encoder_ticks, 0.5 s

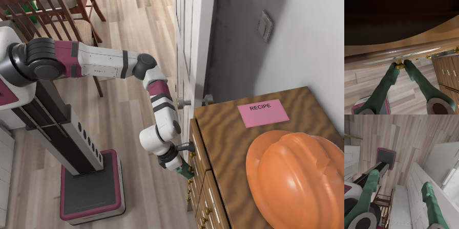R joints 16 138 113 -40 88 -160, 272 -286 1381, 0 0 -100, 0 -100 0, 100. L joints -8 71 91 -139 65 -78, 364 567 1025, 30 46 -83, 94 0 34, 13. Torso joints 925. Camera 668 471 1863, -55 9 -83, 21 98 -3
2227,3620,3331,1598,3044,223,100,1957,2858,3079,469,2791,1156,13,925

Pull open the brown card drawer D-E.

2240,3601,3333,1586,3058,233,100,1956,2842,3186,443,2869,1222,0,925
